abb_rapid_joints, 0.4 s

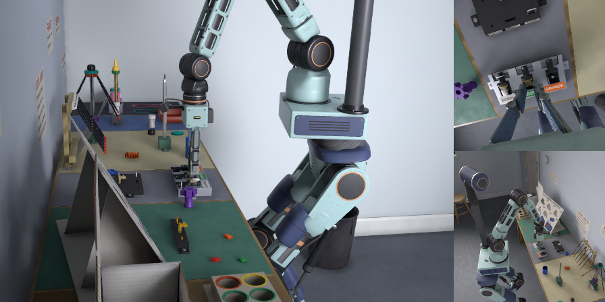R joints -28 33 3 124 -4 24 24, 368 196 794, -1 0 -100, 16 -99 0, 20. Torso joints 323. Base. Camera 346 1745 1322, -4 -95 -30, -100 3 4
MoveAbsJ [-27.5,32.9,2.9,123.9,-3.7,23.7,24.0], vmax, fine, tool0;
g_MoveTo 20.0;
Set_torso [323.0];
Set_base [0.0,0.0,0.0];

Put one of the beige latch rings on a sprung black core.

MoveAbsJ [-27.6,32.0,2.9,124.2,-3.7,24.2,24.0], vmax, fine, tool0;
g_MoveTo 20.2;
Set_base [0.0,-0.1,0.0];
